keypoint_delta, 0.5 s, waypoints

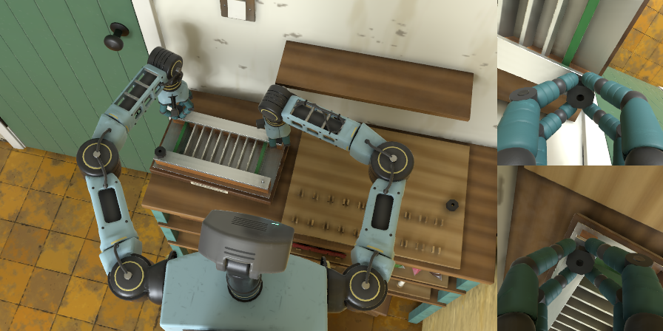R 43 1320 716, 4 99 15, 17 14 -98, 9, tips 18 -12 131, 19 13 131, -19 12 132, -19 -12 131. L -238 1320 802, 0 100 0, -99 0 -15, 3, tips 19 9 130, 19 -10 130, -19 -11 130, -19 11 130. Base. Camera 1409, -3 90 43, 100 3 0

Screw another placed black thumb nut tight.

R500500500523502480477497520t500511495i500484493m500483492r500516493 L500500500515499521485499480t499493497i500510496m500512495r500489496 B500500500
